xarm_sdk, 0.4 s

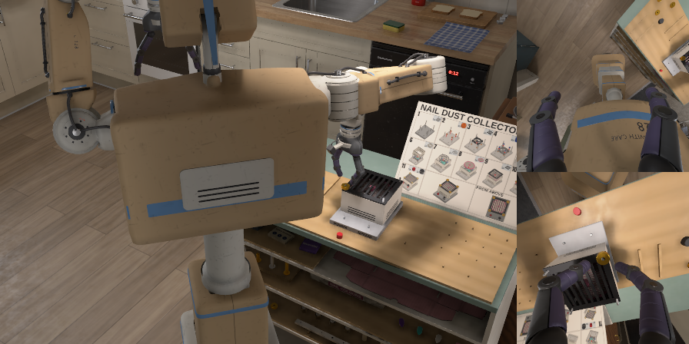R 261 -416 156, -1 1 -100, 91 42 0, 37, tips 0 -27 146, 0 26 147. L 275 72 558, 0 0 -100, 0 -100 0, 126, tips 0 75 146, 0 -74 147. Base. Camera -1074 140 1148, 81 -17 -56, -22 -97 -2
right.set_servo_cartesian([260.9, -415.6, 156.3, -179.8, -0.5, 114.6])
right.set_gripper_position(246)
right.move_thumb(0.0, -27.0, 146.2)
right.move_index(0.0, 26.2, 146.6)
left.set_servo_cartesian([275.1, 71.8, 558.5, -179.9, 0.2, 0.0])
left.set_gripper_position(850)
left.move_thumb(0.0, 74.6, 146.0)
left.move_index(0.0, -74.0, 146.6)
base.move(0.0, 0.0, 0.0)

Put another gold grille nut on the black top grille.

right.set_servo_cartesian([260.5, -416.2, 155.6, -179.8, -0.5, 114.6])
right.set_gripper_position(242)
right.move_thumb(0.0, -27.0, 146.3)
right.move_index(0.0, 26.0, 146.7)
left.set_servo_cartesian([274.0, 71.0, 558.8, -179.9, 0.2, 0.0])
base.move(2.2, 1.5, 0.0)
